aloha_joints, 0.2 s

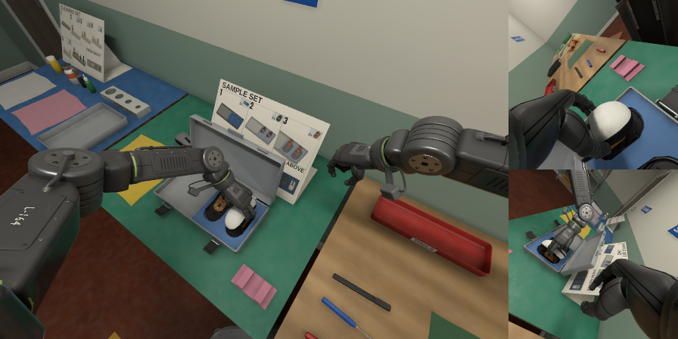R joints 78 72 -88 129 69 -49 12, 443 -199 292, 7 -6 -100, 67 75 0, 11, tips 13 22 104, 13 56 105, 5 36 63, -8 34 55, -18 33 50. L joints 70 22 -108 69 124 -52 -99, 468 44 83, 6 -3 -100, 56 83 1, 52, tips 12 -7 104, 20 -72 106, 6 -72 105, -9 -36 47, -18 -36 43. Torso joints 865. Base. Head 0 52. Camera 129 -1 728, 61 0 -79, 0 -100 0
[1.217, 0.389, -1.889, 1.197, 2.163, -0.913, -1.728, 0.65, 0.012, -0.007, 0.104, 0.020, -0.072, 0.106, 0.006, -0.072, 0.105, -0.009, -0.036, 0.047, -0.018, -0.036, 0.043, 1.363, 1.265, -1.541, 2.245, 1.199, -0.852, 0.205, 0.14, 0.013, 0.022, 0.104, 0.013, 0.056, 0.105, 0.005, 0.036, 0.063, -0.008, 0.034, 0.055, -0.018, 0.033, 0.050, 0.865, 0.000, 0.000, 0.000, 0.000, 0.909]

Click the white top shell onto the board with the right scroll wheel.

[1.180, 0.370, -1.881, 1.147, 2.160, -0.912, -1.759, 0.47, 0.014, -0.021, 0.103, 0.020, -0.065, 0.105, 0.005, -0.065, 0.104, -0.009, -0.035, 0.047, -0.018, -0.036, 0.043, 1.363, 1.265, -1.541, 2.245, 1.199, -0.852, 0.205, 0.14, 0.013, 0.023, 0.104, 0.013, 0.056, 0.105, 0.005, 0.036, 0.062, -0.008, 0.034, 0.055, -0.018, 0.033, 0.051, 0.865, 0.000, 0.000, 0.000, -0.002, 0.909]
